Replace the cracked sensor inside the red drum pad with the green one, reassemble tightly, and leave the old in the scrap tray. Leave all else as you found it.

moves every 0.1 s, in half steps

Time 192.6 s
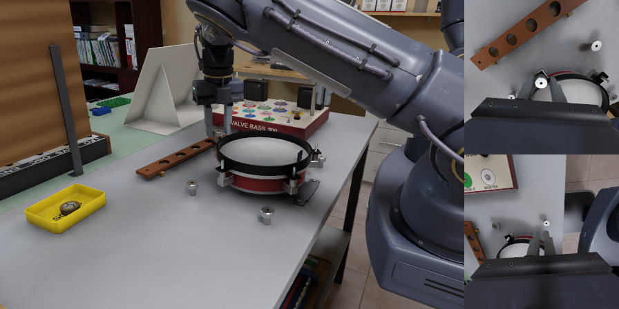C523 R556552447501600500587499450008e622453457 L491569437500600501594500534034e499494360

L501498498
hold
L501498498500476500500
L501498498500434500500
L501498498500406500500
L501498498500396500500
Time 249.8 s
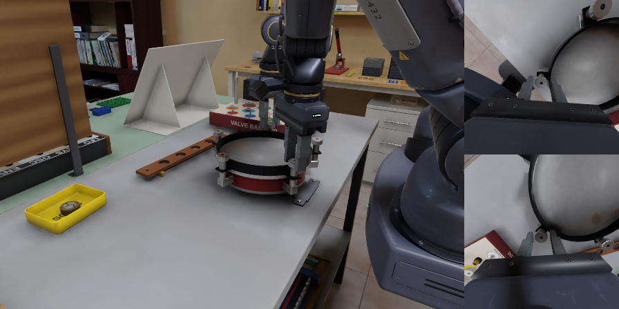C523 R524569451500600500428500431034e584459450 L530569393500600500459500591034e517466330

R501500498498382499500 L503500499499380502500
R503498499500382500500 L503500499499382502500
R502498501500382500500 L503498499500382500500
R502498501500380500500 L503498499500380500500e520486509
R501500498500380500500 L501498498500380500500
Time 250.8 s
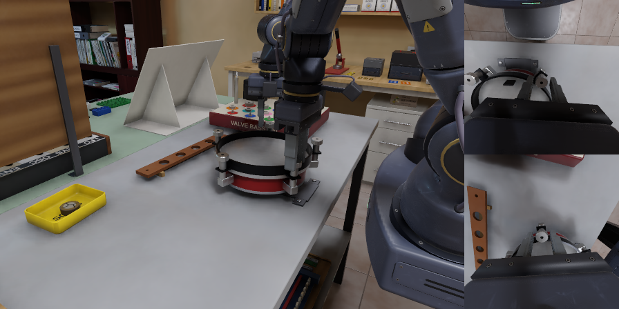C523 R524569451501600501599499487034e587467467 L530569393501600500455500411034e531456337

R503500499500382500500 L501500498500382500500e516492510
R500500500498382499500 L501498498500382500500
R501500498498382499500 L503498499500382500500
R503498499499380502500 L503498499499382502500
R503498499499380502500 L503500499499382502500
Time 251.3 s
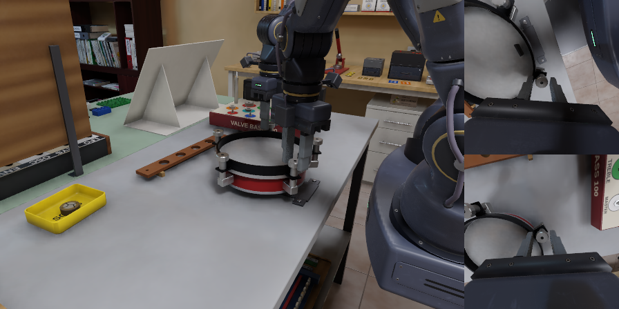C523 R524569451500600500555500583034e589472474 L530569393501600500560500420034e537453340

R503498499500382500500 L502500501500380500500
R500500500500388500480e500528530 L501500498500388500480
R501500498500428500500 L501498498500430500500
L503498499500476500500
hold
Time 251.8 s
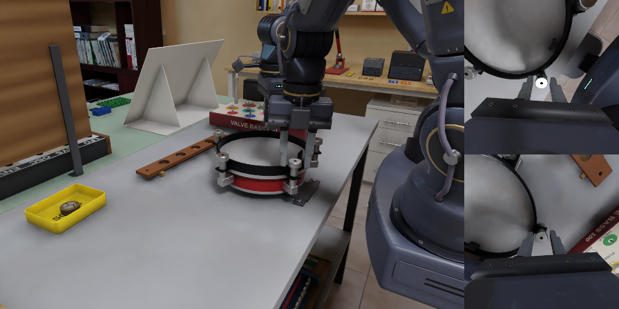C523 R524569451500600500483500599027e589477480 L530569393501600500599499484033e541451342

R501498498500500500500 L501500498
hold
R502498501500508500500 L501500498500508500500e491504495
R502498501500550500500 L501500498500550500500
R503498499500596500500 L501500498500596500500
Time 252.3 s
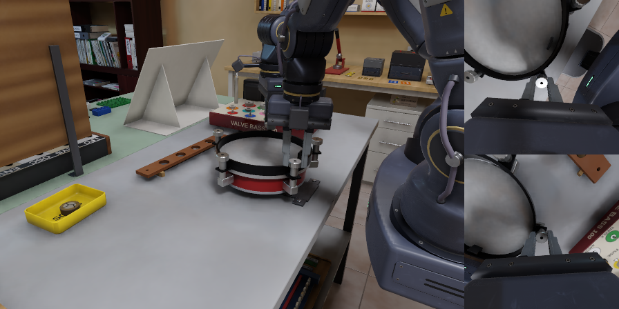C523 R524569451500600500498500600023e589476479 L530569393501600500595500470023e539452341

R503498499500618500500 L501500498500618500500
R503498499500618500500 L501500498500618500500
R503498499500618500500 L501500498500618500500
R501498498500620500500 L501500498500620500500
R501498498500618500500 L501500498500618500500e470514488
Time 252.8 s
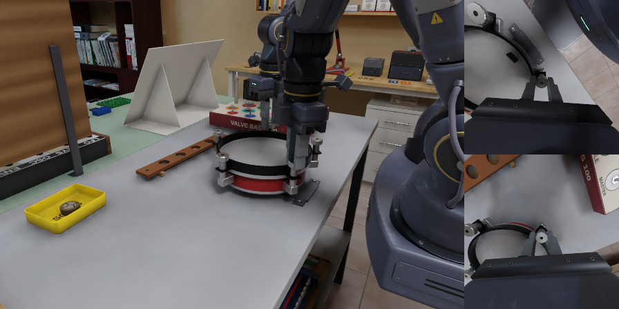C523 R524569452500600500588500547023e588470471 L530569393500600500515500401023e534454338

R501498498500620500500 L500500500500620500500
R501498498500622500500 L500500500500622500500
R501498498500620500500 L500500500500620500500
R501498498500620500500 L500500500500620500500
R501498498500618500500 L500500500500618500500
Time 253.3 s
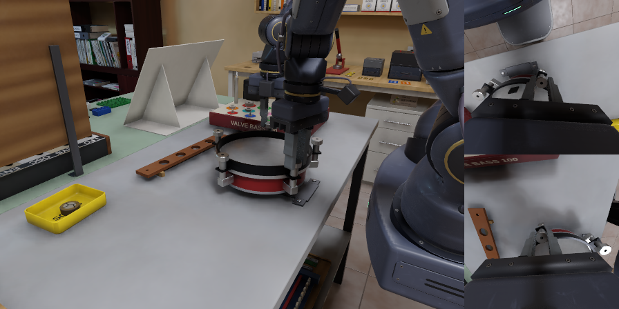C523 R524569452500600500581500441023e587465463 L530569393500600500418500443023e528458335

R501498498500622500500 L500500500500622500500
R499498497500618500500 L502500501500618500500e470522490
R499498497500620500500 L502500501500620500500
R499498497500620500500 L502500501500622500500
R499498497500620500500e492492474 L502500501500622500500
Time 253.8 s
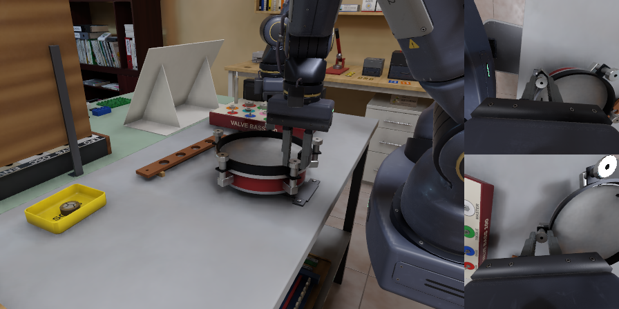C523 R524569451500600500481500402023e585461454 L530569393499600500413499550023e521463332

R498498499500620500500 L502500501500620500500
R498498499500620500500 L502500501500618500500
R498498499500618500500 L502500501500618500500e467530491
R500498500500618500500 L502500501500618500500
R500498500500620500500 L503500499500622500500
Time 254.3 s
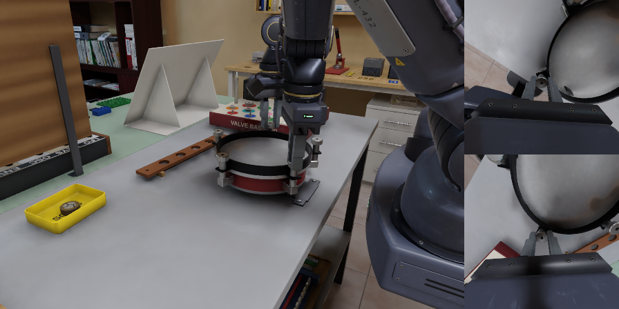C523 R524569451500600499403500475023e583459446 L530569393499600501507500600023e513469328

R500498500500620500500 L503500499500620500500
R500498500500620500500 L503500499500620500500e467540491
R500498500500620500500 L503500499500620500500
R500498500502620501500 L503500499500618500500
R500498500502622501500 L503500499500620500500e468544493
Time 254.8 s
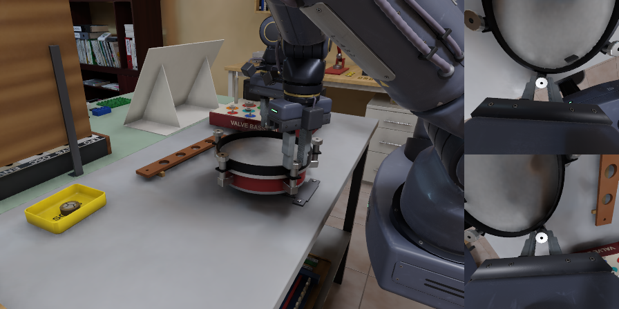C523 R524569451499600500435500576023e580457434 L530569393500600501593500537023e505479326

R502498501500612500500 L503500499500612500500
R502498501500568500500 L503500499500570500500
R502498501500524500500 L501500498500526500500
hold
hold
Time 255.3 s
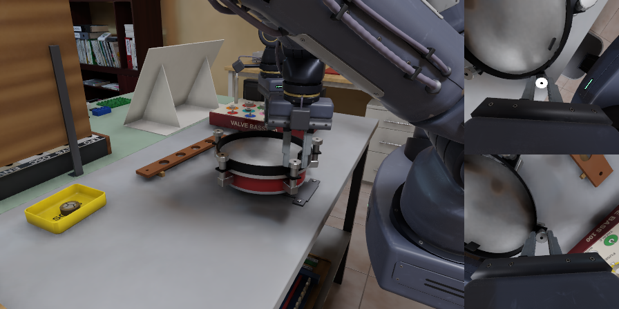C523 R524569451499600500483500599023e578458428 L530569393500600501599500483023e501485325

R502498501500500500511 L501500498500498500511
hold
hold
R503498499
R503498499500490500500 L502498501500492500500
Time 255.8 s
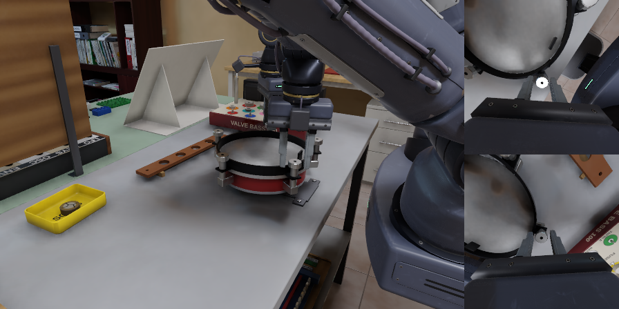C523 R524569451499600500482500598034e578458428 L530569393501600501599500484034e501485325

R503500499500450500500 L504498501500450500500
R503500499500406500500 L504498501500404500500
R502500501500384500500 L503500499500382500500e525464506
R502498501500378500500 L503500499500380500500
R503498499500382500500 L503498499500382500500
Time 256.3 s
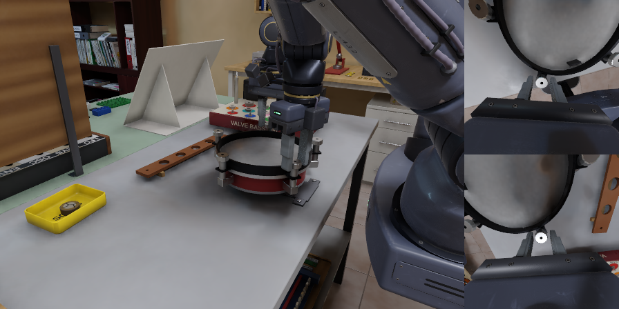C523 R524569451500600500411500546034e581458437 L530569393500600501573499568034e506477326

R503498499500380500500 L502498501499378502500
R503498499500380500500 L502498501499380502500e528470512
R502500501500378500500 L500498500500380500500
R502500501500382500500 L501498498501382498500
R503498499500382500500 L503498499500382500500
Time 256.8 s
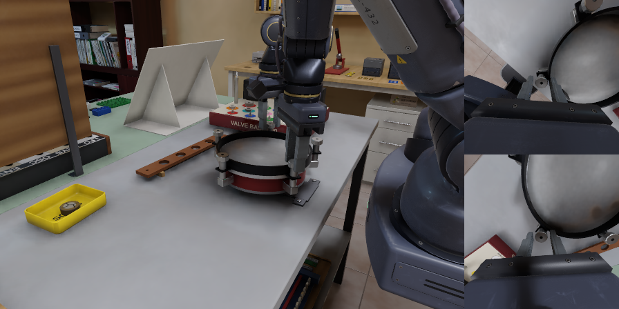C523 R524569451500600500420500440034e584459448 L530569393500600500470500595034e515468329

R503498499500382500500 L503500499500382500500
R503498499498380499500 L502500501500380500500
R503500499498380499500 L503498499500378500500e521482513
R500500500500380500500 L503498499500378500500
R502500501500380500500 L501500498500380500500
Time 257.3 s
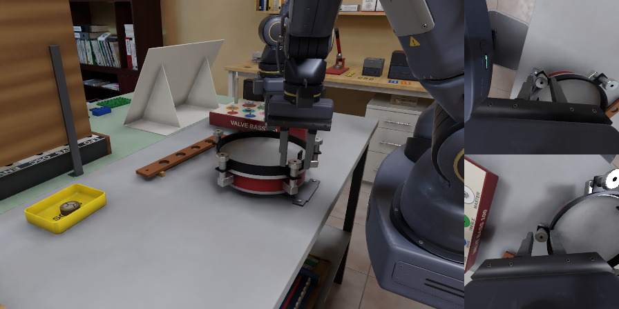C523 R524569451501600500519500402034e585462457 L530569393500600500401500514034e522461333

R503498499500380500500 L503500499500380500500
R503498499500380500500 L502498501500380500500
R503498499500382500500 L503498499500382500500
R500500500500382500500 L501498498500382500500
R500500500500380500500 L501498498500380500500e518492510
